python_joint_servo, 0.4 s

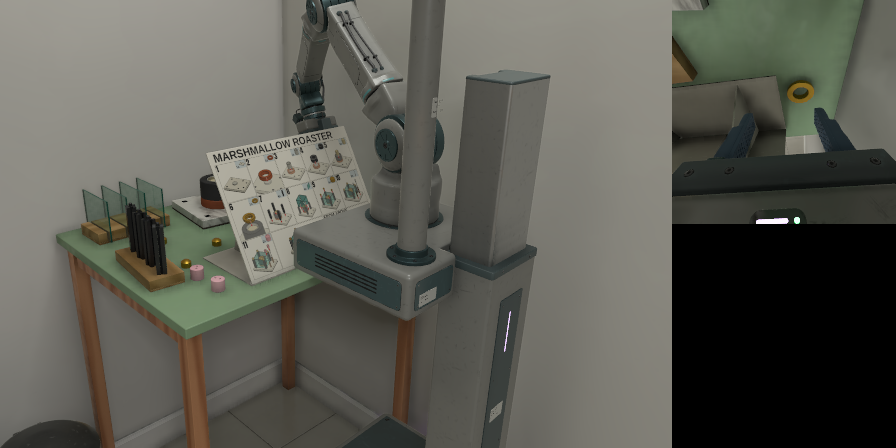R joints 10 45 -17 90 4 69 -24, 499 -201 150, -40 3 -91, -6 -100 -1, 69. Torso joints 592. Base. Camera -675 960 617, 65 -67 -37, -71 -70 2
arm.servo_j([0.172, 0.784, -0.296, 1.576, 0.070, 1.200, -0.411])
arm.gripper.move(0.069)
torso.move(0.592)
base.move(0.000, 0.000, 0.000)

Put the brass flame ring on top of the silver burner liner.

arm.servo_j([0.201, 0.826, -0.339, 1.742, 0.018, 1.066, -0.503])
